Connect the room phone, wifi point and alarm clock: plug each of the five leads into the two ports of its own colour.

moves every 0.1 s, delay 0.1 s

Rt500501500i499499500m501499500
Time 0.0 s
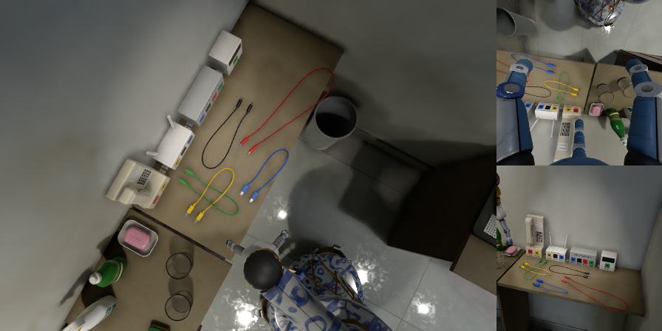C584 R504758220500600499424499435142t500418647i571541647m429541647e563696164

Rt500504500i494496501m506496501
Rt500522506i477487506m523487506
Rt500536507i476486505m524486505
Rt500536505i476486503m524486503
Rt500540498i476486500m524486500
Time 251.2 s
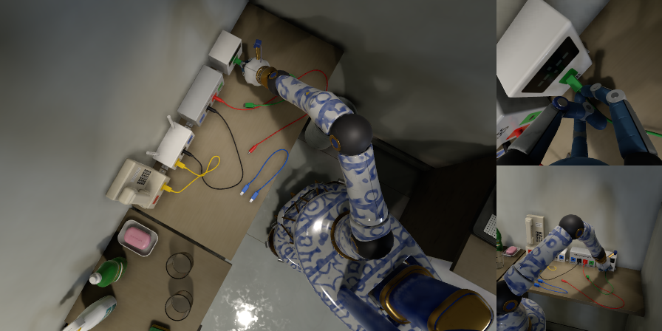C584 R491829371457575550581557484018t500529602i506509645m492507644e555727292

R490500503
hold
hold
R488499504
R487499505
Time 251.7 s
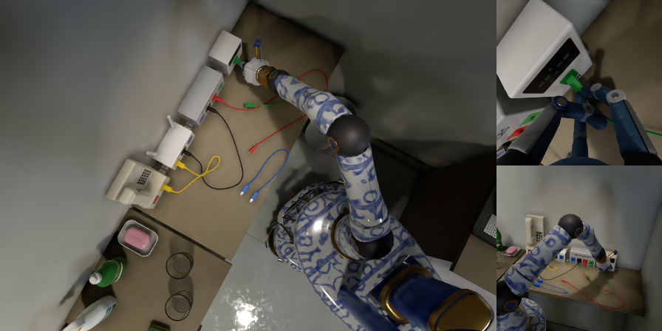C584 R491829371457575550581557484018t500529602i506509645m492507644e554727291

hold
hold
R488500504
hold
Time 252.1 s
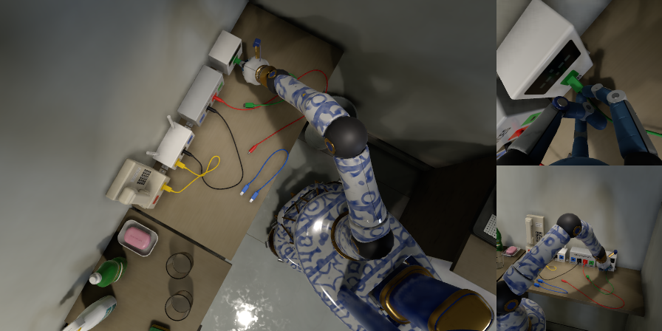C584 R491829371457575550581557484019t500529602i506510645m492509645e552727290

hold
R492502503
R496503502
R499504501
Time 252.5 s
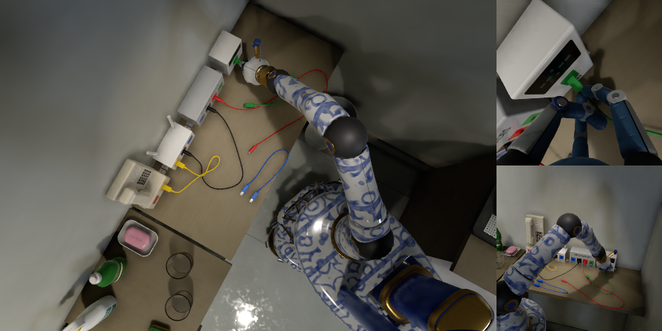C584 R491829371457575550581557484019t500529602i506510645m492508645e553727291

R500504501
R499502501
hold
hold
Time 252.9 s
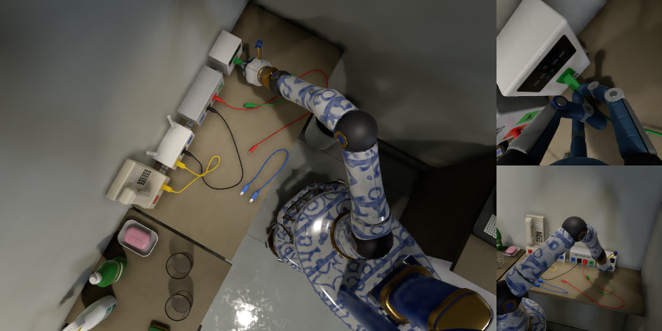C584 R492830371456575550580557485014t500529602i507503644m492501643e559728294

hold
Ri498501498m502500497
Ri510506499m490506499
hold
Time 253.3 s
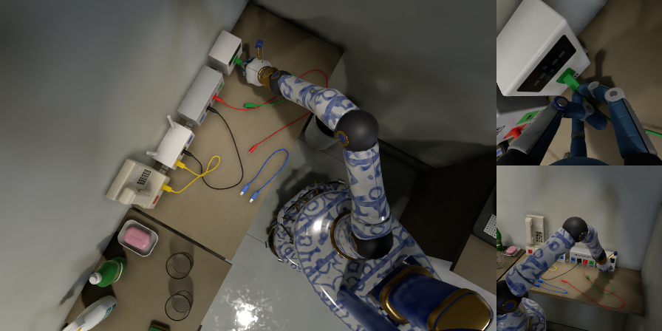C584 R492830371456574550580558485015t500529602i508504644m491502643e560728294

Ri510505498m490506498
Ri510506502m491506503
Ri505503504m496504504
Ri501501504m500502505
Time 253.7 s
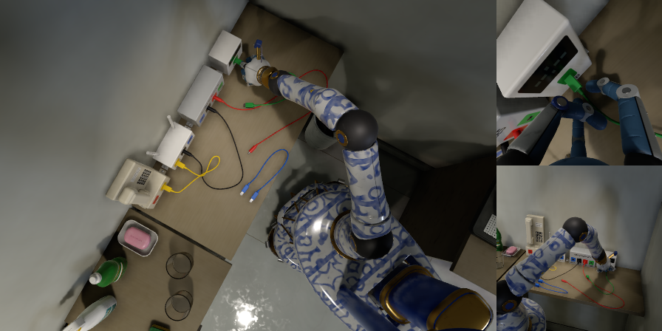C584 R492830371456574550580558485033t500529602i520511643m480509643e560729294

Ri498499502
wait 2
Rm501500500
hold
R500498499
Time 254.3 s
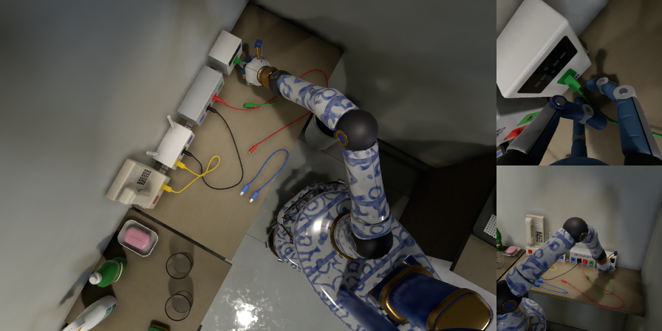C584 R492830371456574550580558485032t500529602i519510646m481510647e560729294

R501487498
R502476496499499500500
R504473488498497501500
R507477480497495503500
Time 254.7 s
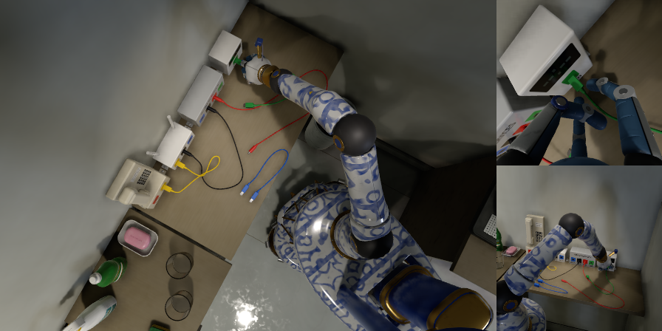C584 R492825371455574549580558485032t500529602i519510646m482510647e556724289

R513485470494490506500
R515491461491487508500e541487498
R515496458490486509500e537491498
R514501459490486508500e527494498
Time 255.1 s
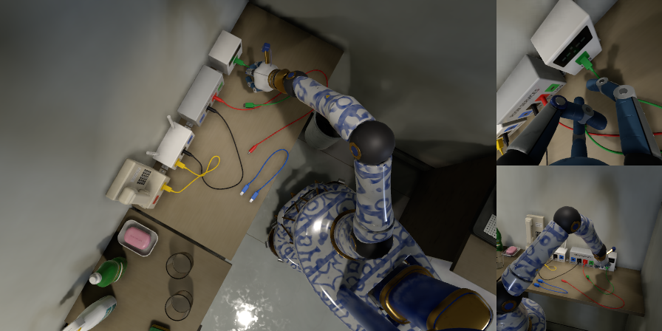C584 R496817358444574537577563490032t500529602i519510646m482510647e567716285

R513507461491487507500e520498502
R512513464491488506500e516502505
R512515465491489506500
R511515468492490505500
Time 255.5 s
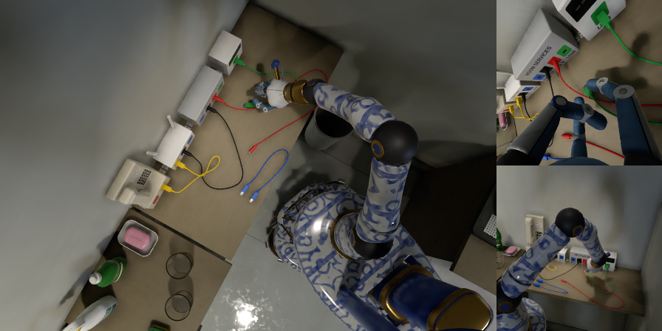C584 R502819340431571516571570495032t500529602i519510646m482510647e577715285

R507509480495493503500
hold
hold
R500500500499500500500
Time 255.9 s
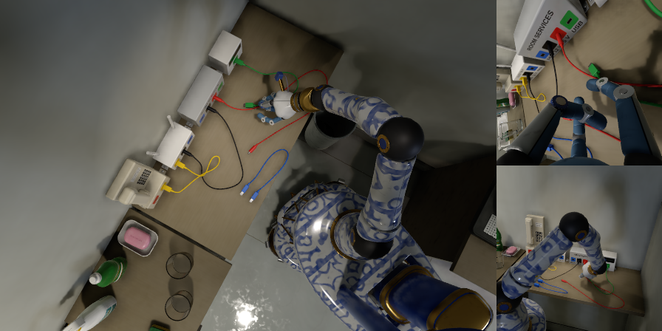C584 R505823331427568504568573497032t500529602i519510646m482510647e580717287

hold
R500500500
R499501501500500498500
R496505506499502488500
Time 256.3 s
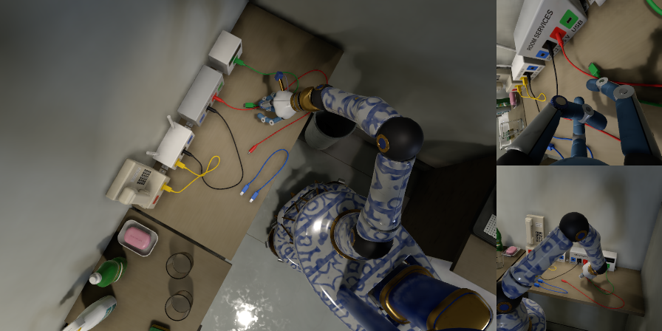C584 R505823331427568504568573496032t500529602i519510646m482510647e580717287

R492509511498504478500
R489511513498504475500
R490511514499504477500
R494512509500503484500
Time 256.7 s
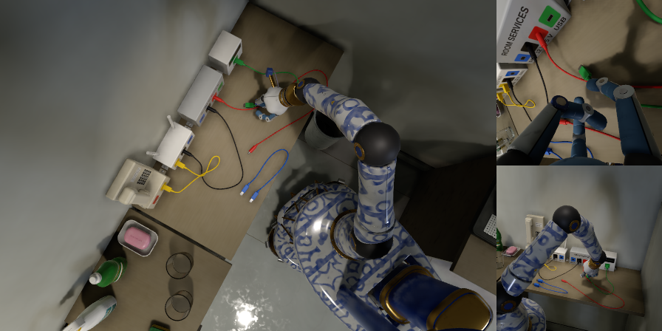C584 R502827335446584504584554492032t500529602i519510646m482510647e564716284

R498513504500502492500
R500512502
R500509500
R500505499
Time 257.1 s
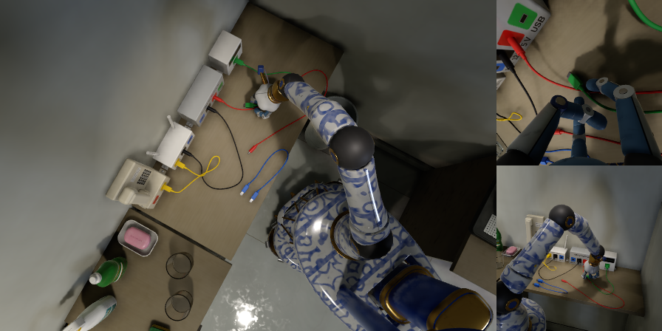C584 R501833338459591505591541489032t500529602i519510646m482510647e554719283

hold
hold
hold
R499500500
R498501501
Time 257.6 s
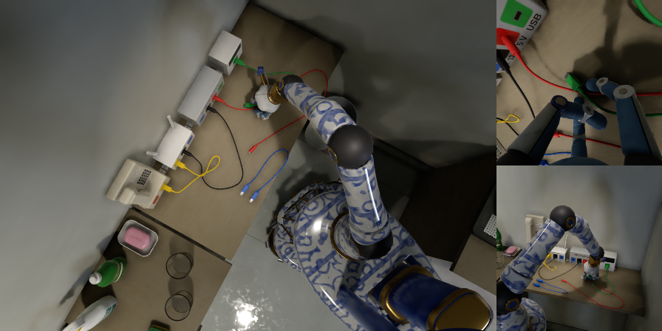C584 R501834338459591505591541489032t500529602i519510646m482510647e554719284

hold
R499500500
hold
hold
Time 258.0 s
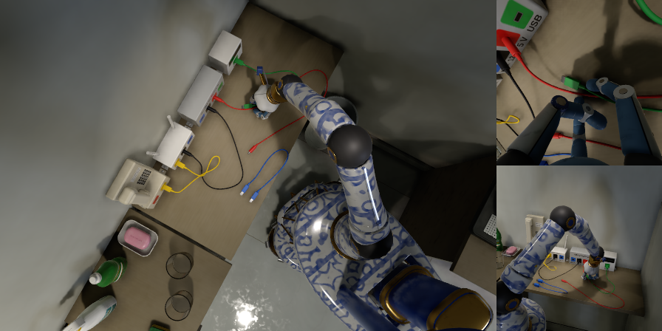C584 R501835338459591505591541489032t500529602i519510646m482510647e553720284

Ri491496500m508496500
Ri485492496m516491495
Ri484491495m516491494
Ri487492494m513493494
Rm507496496
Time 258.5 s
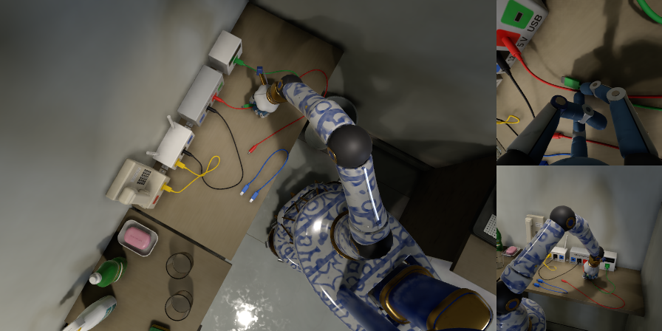C584 R501835338459591505591541489014t500529602i507504644m494503644e553720284

hold
hold
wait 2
Ri512510503m488510503
hold
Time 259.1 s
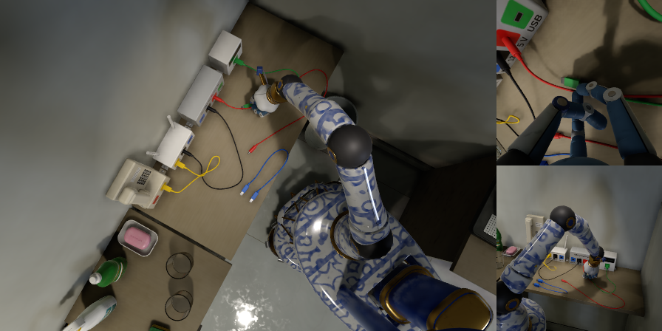C584 R501835338459591505591541489011t500529602i506501643m494500643e553720284

Rm489509503
hold
hold
hold
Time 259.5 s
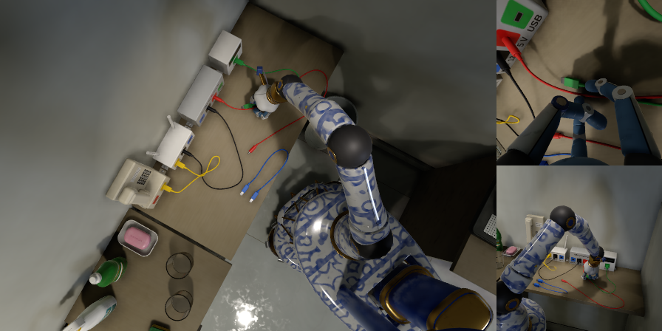C584 R501835338459591505591541489030t500529602i517510646m483510646e553720284

hold
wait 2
R500494501500496503500
R500489502501490506500
R501492504500484511500
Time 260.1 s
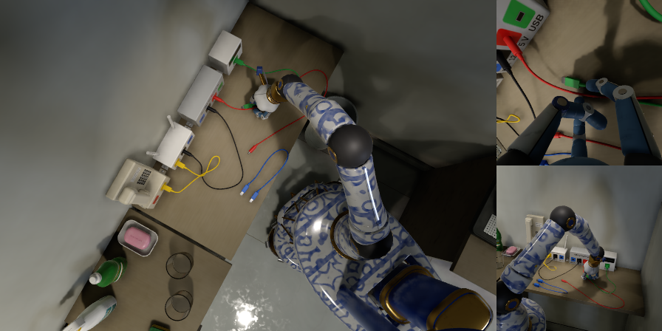C584 R500834338458591504590542491031t500529602i518510646m482510646e554720284

R501497506499479514500
R501500508498477516500
R500501507497478516500
R501501505497486510500
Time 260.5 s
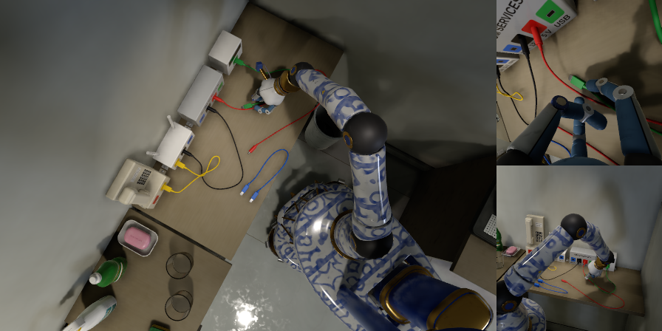C584 R500831339445583492582556512031t500529602i518511646m482510646e564726293

R501500502499495504500
hold
hold
Ri497498500m503498500
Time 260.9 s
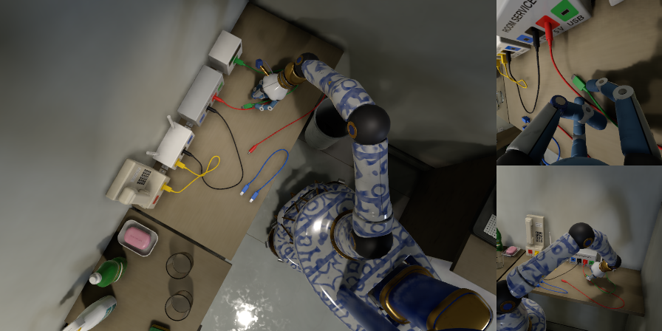C584 R500831341438575480571566524031t500529602i518511646m482510646e568731298

hold
hold
hold
hold
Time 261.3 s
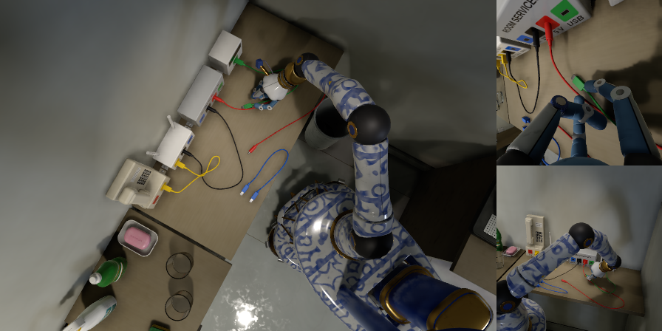C584 R500831341437575480571566524027t500529602i515509646m485509646e568731298

hold
hold
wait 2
R499505500
R498510499
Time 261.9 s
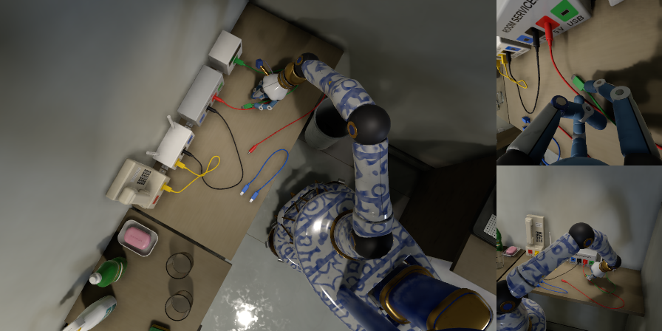C584 R500831341437575480571566524026t500529602i515509646m485509646e568731298

R498511499
R499509499
R500507498
R501506498
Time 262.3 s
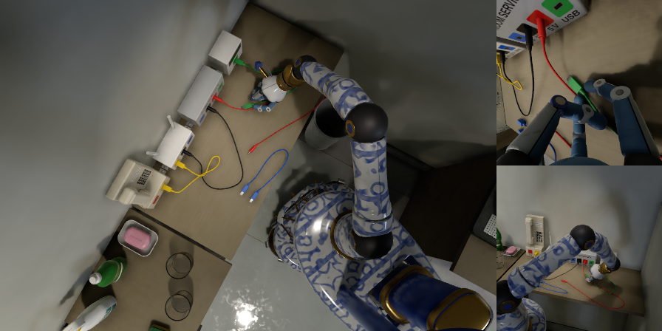C584 R499835340437575480571566524026t500529602i515509646m485509646e567734300

hold
Ri500501501
Ri500503502
Ri500505502
Ri496502502m508498501
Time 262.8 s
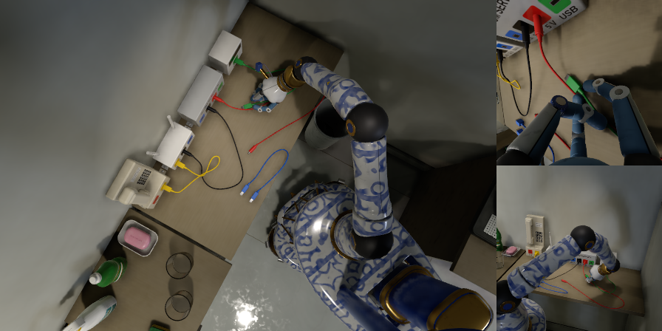C584 R500836340437575480571566524024t500529602i515507646m487505645e567734300

Ri488498500
Ri487499500
Ri487500499
Ri484499496m506500498
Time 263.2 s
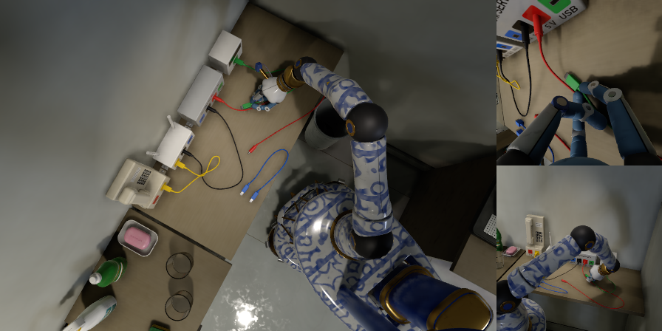C584 R500837340437575480571566524015t500529602i508503647m491503646e567734300

Ri484499493m510500496
Ri487501492m514501494
Ri494505496m518502492
Ri499508497m521502489
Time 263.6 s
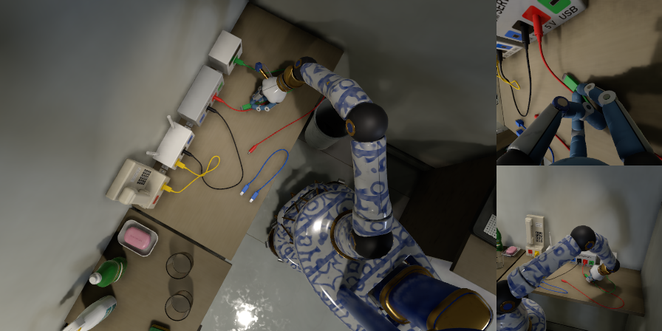C584 R500837340437575480571566524013t500529602i504502647m490502647e567734300

Ri500509498m523502488
Ri498508497m523500487
Ri493505496
Ri487501495m517496489
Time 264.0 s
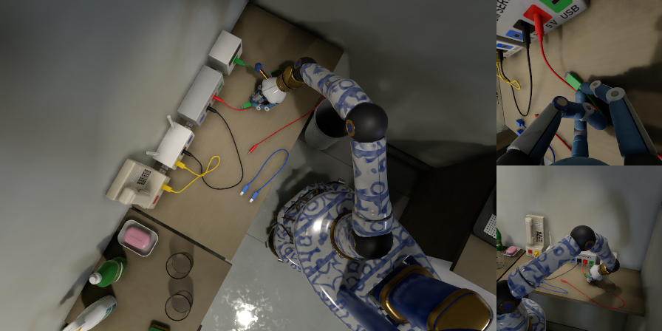C584 R499837340437575479571566524016t500529602i511506646m497506645e567734300

hold
Ri505503500m491505501
Ri509506499m491507500
Ri509507498m491508499
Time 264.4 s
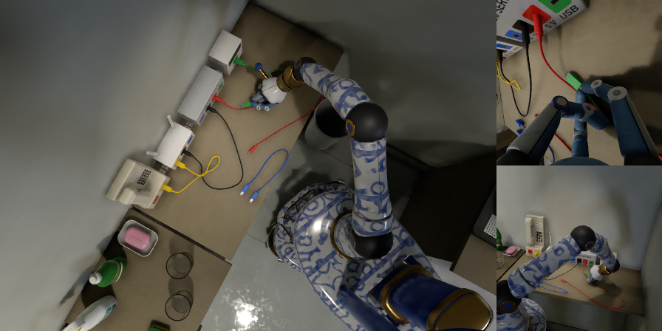C584 R500837340437575480571566524017t500529602i512506645m496506644e567734300

Ri509507498m490509501
Ri512509500m491507503
Ri511509503m493505504
Ri506506505m495504504
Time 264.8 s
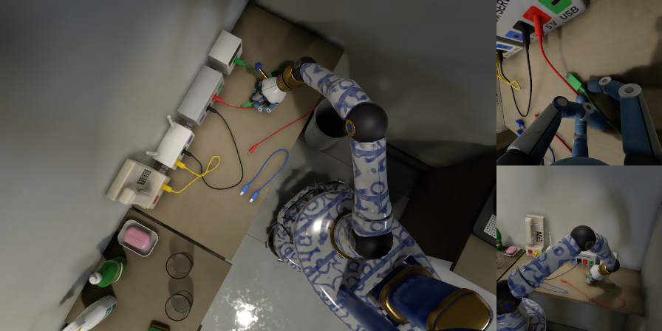C584 R499837340437575480571566524029t500529602i522511642m490509642e567734300

Ri495501504
Ri489497502
Ri488498502
Ri488498501
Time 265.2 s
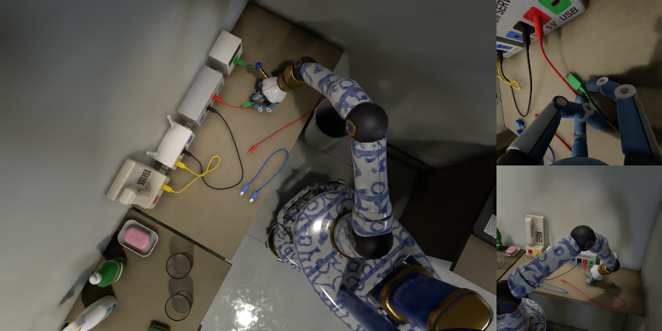C584 R500836340437575480571566524026t500529602i516509645m488509643e567734300

Ri494501502
Ri502504502
Ri512507501
R500502499i511504499
